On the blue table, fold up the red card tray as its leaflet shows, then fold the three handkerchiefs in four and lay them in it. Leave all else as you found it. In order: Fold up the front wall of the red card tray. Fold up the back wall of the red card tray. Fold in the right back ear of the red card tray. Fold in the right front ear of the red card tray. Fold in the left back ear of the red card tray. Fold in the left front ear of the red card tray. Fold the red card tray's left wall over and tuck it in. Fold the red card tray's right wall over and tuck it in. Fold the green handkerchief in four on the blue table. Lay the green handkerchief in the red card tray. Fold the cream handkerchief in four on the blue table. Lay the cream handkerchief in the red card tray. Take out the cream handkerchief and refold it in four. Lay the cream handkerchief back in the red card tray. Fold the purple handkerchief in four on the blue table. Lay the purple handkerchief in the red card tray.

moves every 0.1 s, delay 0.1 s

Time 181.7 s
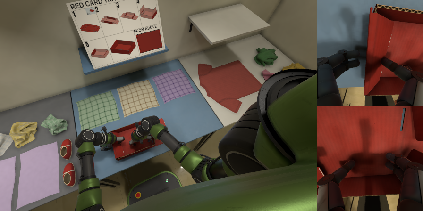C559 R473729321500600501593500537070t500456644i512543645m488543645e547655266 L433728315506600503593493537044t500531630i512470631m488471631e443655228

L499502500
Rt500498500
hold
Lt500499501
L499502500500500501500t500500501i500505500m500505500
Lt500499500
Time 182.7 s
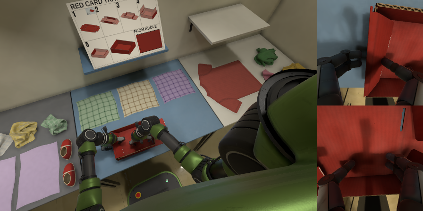C559 R473729321500600501593500537070t500456644i512543645m488543645e547655266 L433729315504600502593496537038t500531629i512476631m488476631e442655228

L499506499499500503500i500505500m500505500
L499506499499500503500i500505500m500505500
L499506499i500505500m500505500
L498505500499500502500i500505500m500505500
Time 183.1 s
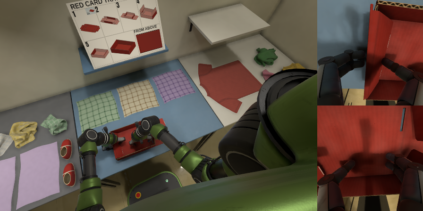C559 R473729321500600500593500537070t500456644i512543645m488543645e547655266 L433730314501600501593499537033t500533629i512483631m488483631e443655228

Li500505500m500505500
Rt500499500 Li500505500m500505500
Li500505500m500505500
Lt500497499i500502499m500502499
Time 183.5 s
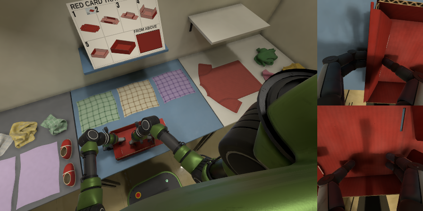C559 R473729321500600500593500537070t500456644i512543645m488543645e547655266 L433731314500600500593500537029t500533629i512487631m488487631e442655229

Ri500502501 L500501500t500490497i500505497m500505497
Lt500485494i500508495m500508495
Rt500498500 Lt500485494i500508495m500509495
Lt500488495i500511495m500511495
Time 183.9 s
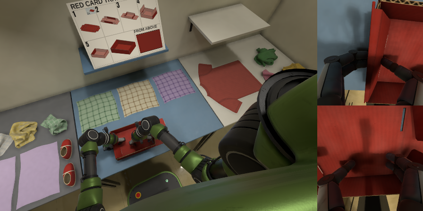C559 R473729321500600500593500537070t500456644i512543645m488543645e547655266 L433731314499600500593500537021t500528628i512489630m488489630e443655229

R502508499 Lt500491497i500511495m500511495
Lm500511495
hold
Lm500511494
Ri500501501 Lt500488495i500512493m500513493
L501499500t500487494i500513492m500514492
L500499500t500486494i500514492
